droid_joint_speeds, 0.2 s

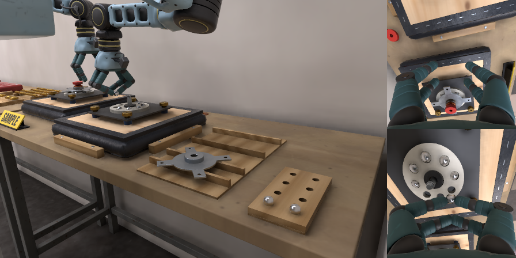R joints 67 22 -89 116 66 -85 -76, 330 22 108, 2 12 -99, -98 18 0, 10, tips 18 -14 108, 19 12 108, -19 6 108, -19 -6 108. L joints 100 61 -112 121 -93 76 -133, 403 226 150, 0 0 -100, -98 21 0, 49, tips 18 33 131, 19 -33 131, -19 -33 131, -19 33 131. Torso joints 739. Base. Camera -182 -669 255, 76 58 -30, 60 -80 -3

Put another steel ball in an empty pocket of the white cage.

[-0.15, -0.08, -0.17, -0.21, -0.21, 0.20, -0.09, 1.00, 0.000, 0.000, 0.000, 0.000, 0.000, 0.000, 0.000, 0.000, 0.000, 0.000, 0.000, 0.000, 0.00, 0.00, 0.00, 0.00, 0.00, 0.00, 0.00, 0.56, 0.000, 0.000, 0.000, 0.000, 0.000, 0.000, 0.000, 0.000, 0.000, 0.000, 0.000, 0.000, 0.000, 0.000, 0.000, 0.00]
